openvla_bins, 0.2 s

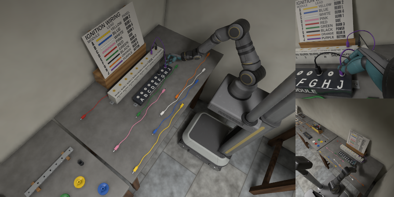R 132 -249 1262, -68 68 27, -62 -73 29, 0, tips 17 33 104, 13 46 106, 6 37 55. Base. Camera 1873, 1 -52 -85

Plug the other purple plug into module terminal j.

129 129 131 128 128 128 0 128 128 128 128 128 128 128 128 127 128 128 128
